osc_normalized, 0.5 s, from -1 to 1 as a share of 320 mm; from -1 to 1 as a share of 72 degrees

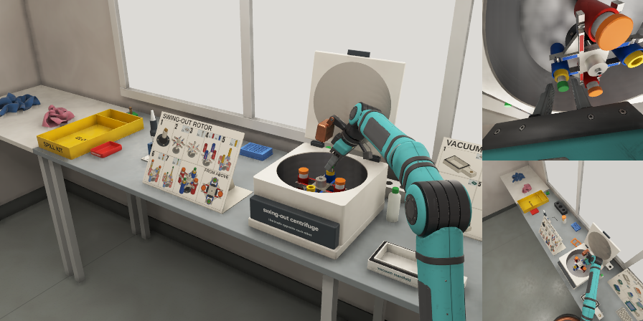R 539 706 995, -10 47 -88, -98 -18 1, 34. Base. Camera -731 -217 1773, 61 66 -44, 73 -69 -3

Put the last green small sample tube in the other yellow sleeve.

[0.003, -0.101, 0.122, 0.034, 0.001, 0.000, 0.38, 0.000, 0.000, 0.000]
